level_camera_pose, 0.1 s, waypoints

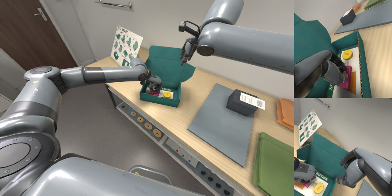R 176 236 453, -15 98 11, 25 -7 97, 33, tips 17 22 123, 26 71 125, 6 72 125, -15 72 121. L 56 470 470, 0 100 1, -96 0 -29, 6, tips 17 -35 123, 24 -58 124, 6 -58 124, -14 -59 121. Base. Camera 1317, 0 76 66, 100 0 0
R544559363485598511525493597033t500500500i500500500m500500500r500500500 L514618368500600501404500471006t500500500i500500500m500500500r500500500 B500500500

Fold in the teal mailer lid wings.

R544554368485598511525493596033i500501500 L514620368500600499404499470006t501499501i500500501m500500501
